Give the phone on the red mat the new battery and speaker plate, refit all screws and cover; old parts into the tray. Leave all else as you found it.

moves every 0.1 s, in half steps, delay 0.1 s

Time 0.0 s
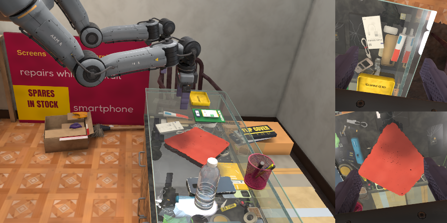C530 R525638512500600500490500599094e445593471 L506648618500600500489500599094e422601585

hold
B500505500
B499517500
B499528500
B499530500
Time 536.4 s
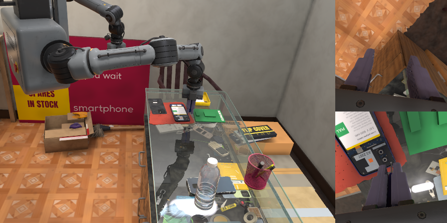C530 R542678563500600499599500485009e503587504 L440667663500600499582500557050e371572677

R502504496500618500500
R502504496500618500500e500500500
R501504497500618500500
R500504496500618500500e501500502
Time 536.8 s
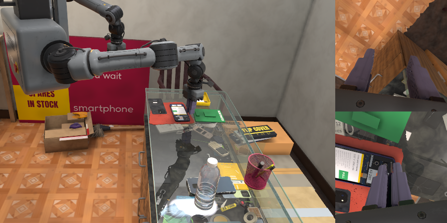C530 R542678562500600500549500413009e504588503 L440667663500600499582500557050e371572677

R500504496500618500500
R498504497500618500500e500498500
R498504497500618500500
R498504497500618500500e500498500
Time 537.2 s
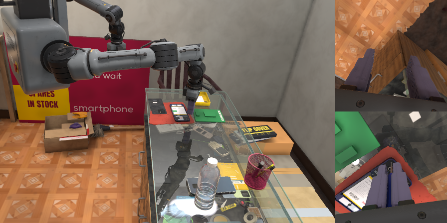C530 R542678562500600500473500404009e504588502 L440667663500600499582500557050e371572677

R496504498498618501500
R496504498498616501500e500502500
R496504498500616500500e500498500
R496504500500616500500e500498500
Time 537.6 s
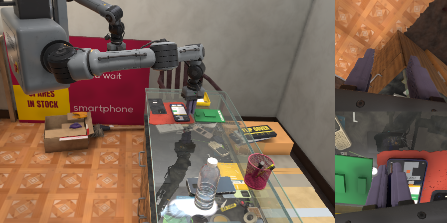C530 R542678561500600500404500472009e504588502 L440667663500600499582500557050e371572677

R496504500500618500500e501502502
R496504500500618500500e500500500
R497504502500616500500e499498498
R498504501500606500500e500500504
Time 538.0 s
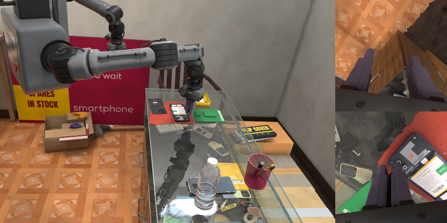C530 R541678561500600500419500558009e504588501 L440667663500600499582500557050e371572677

R499504503500588500500
R498504501500552500500
hold
hold
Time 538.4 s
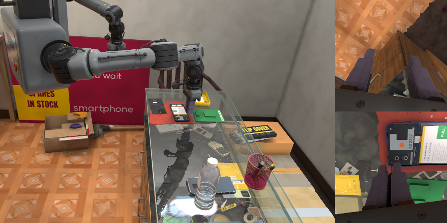C530 R541678562500600500469500595009e504589502 L440667663500600499582500557050e371572677

R500504500500500500500
hold
hold
hold
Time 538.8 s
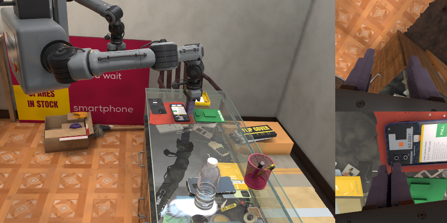C530 R541678562500600500471500596009e504589502 L440667663500600499582500557050e371572677

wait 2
R500498500
R500492500500490500500
R500492500500450500500
R501496497500406500500e496478505
R503498498500386500500
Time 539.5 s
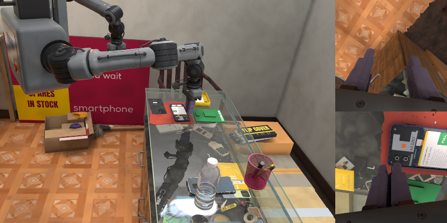C530 R541677562500600500446500584009e504588502 L440667663500600499582500557050e371572677

R503498498500382500500
R502500499500384500500e493474508
R503500501500384500500
R503500501500384500500e497488506
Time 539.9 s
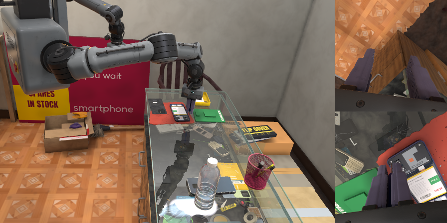C530 R541676561500600500401500511009e502582503 L440667663500600499582500557050e371572677

R503500501500384500500
R503500501500384500500e499500503
R503498501500384500500e501504502
R503500501500382500500e501504502
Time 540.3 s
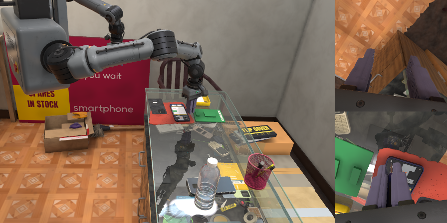C530 R542677562500600500429500429009e502580504 L440667663500600499582500557050e371572677

R502500503500382500500e500500504
R499500503500384500500e503508501
R499500503500384500500
R499502503500382500500e501504502
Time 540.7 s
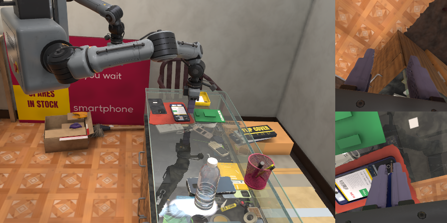C530 R542676562500600500512500401009e502581505 L440667663500600499582500557050e371572677

R499500503500382500500
R498500501500384500500e500500500
R497498502500384500500e502504499
R497500502500384500500e502504499
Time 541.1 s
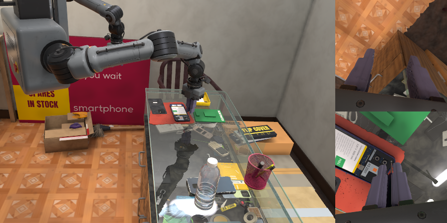C530 R542676563500600500579500438009e502581505 L440667663500600499582500557050e371572677

R498500501500382500500
R497502499500382500500e500500500
R497502499500382500500
R496502498498384501500
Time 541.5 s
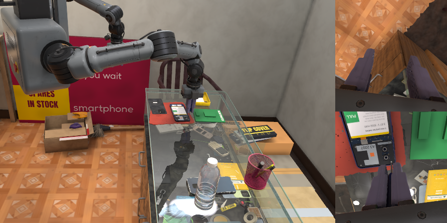C530 R541677563500600500594500534009e502581505 L440667663500600499582500557050e371572677

R499502498500392500500
R500504500501432502500
R499504498
R500504500
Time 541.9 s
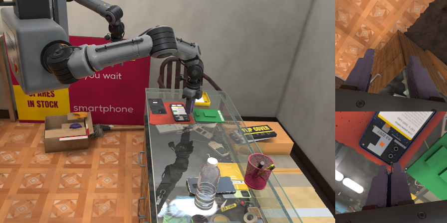C530 R541677562499600500555500583009e501578506 L440667663500600499582500557050e371572677

R500506500500504500500
R501504502500522500500e507520492
R500504500500544500500
R500504500500568500500
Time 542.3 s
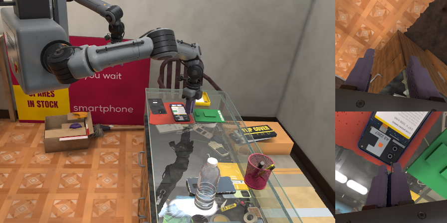C530 R541678563499600500564500576009e501580506 L440667663500600499582500557050e371572677

R500504500500588500500
R502504499500602500500
R502504499500612500500
R502504499500618500500
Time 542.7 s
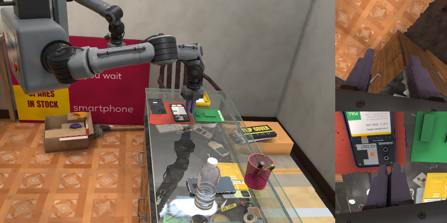C530 R541678563500600500596500529009e503584504 L440667663500600499582500557050e371572677

R502504499500620500500e504518500
R502504499500620500500e501504502
R501504497500620500500
R501504497500620500500e502506499
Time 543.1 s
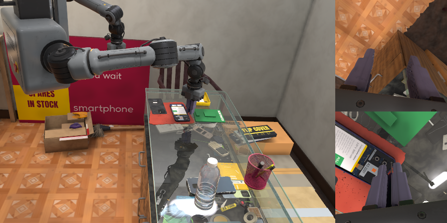C530 R542678563500600500576500435009e503587503 L440667663500600499582500557050e371572677

R501504497500620500500e500500500
R500504496498618501500e499498503
R500504496498618501500
R498504497500620500500e501502497
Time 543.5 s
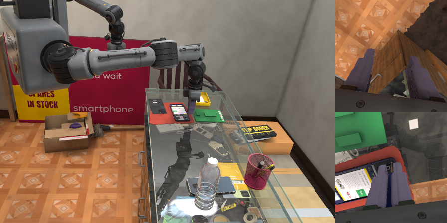C530 R542678562500600500496500400009e504588503 L440667663500600499582500557050e371572677

R498504497500620500500
R498504497500618500500e500498500
R496504498498618501500
R496504498498620501500e500500500
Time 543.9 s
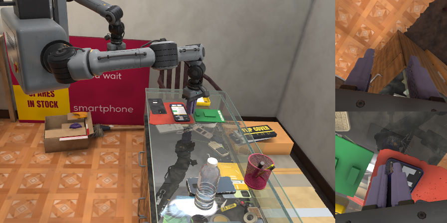C530 R542678561500600500419500441009e504588502 L440667663500600499582500557050e371572677

R496504498500618500500e500498496
R495504498500618500500e500498500
R496504500500618500500e500500500
R496504500498618501500e500502500
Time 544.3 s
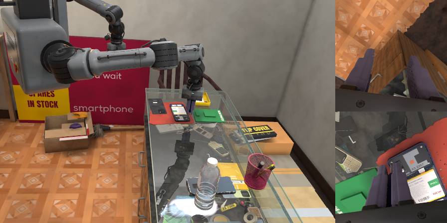C530 R541678561500600500404500527009e504588501 L440667663500600499582500557050e371572677

R497504502500616500500e500500504
R497504502500608500500e500500504
R498504501500590500500
R498504501500554500500
